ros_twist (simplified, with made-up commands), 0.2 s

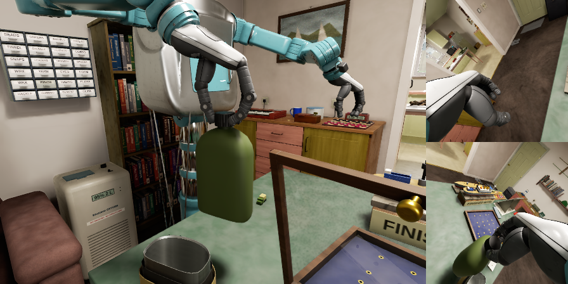R 519 -370 298, 1 1 -100, 92 40 1, 24, tips 15 27 124, 21 68 125, 4 65 124. L 544 229 237, 0 -1 -100, -51 -86 1, 45, tips 15 -17 125, 22 -77 125, 4 -77 125. Base. Camera 767 -643 350, -69 68 -25, 71 70 -3

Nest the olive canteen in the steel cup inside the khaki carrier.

right_twist: {linear: {x: -0.021, y: -0.221, z: 0.050}, angular: {x: 0.01, y: -0.01, z: 0.10}}
right_gripper: {position: 0.010}
right_thumb: {thumb_x: 0.000, thumb_y: 0.000, thumb_z: 0.000}
right_index: {index_x: 0.000, index_y: 0.000, index_z: 0.000}
right_middle: {middle_x: 0.000, middle_y: 0.000, middle_z: 0.000}
left_twist: {linear: {x: 0.000, y: 0.000, z: 0.000}, angular: {x: 0.00, y: 0.00, z: 0.00}}
left_gripper: {position: 0.044}
left_thumb: {thumb_x: 0.000, thumb_y: 0.000, thumb_z: 0.000}
left_index: {index_x: 0.000, index_y: 0.000, index_z: 0.000}
left_middle: {middle_x: 0.000, middle_y: 0.000, middle_z: 0.000}
cmd_vel: {linear: {x: 0.000, y: 0.000}, angular: {z: 0.00}}
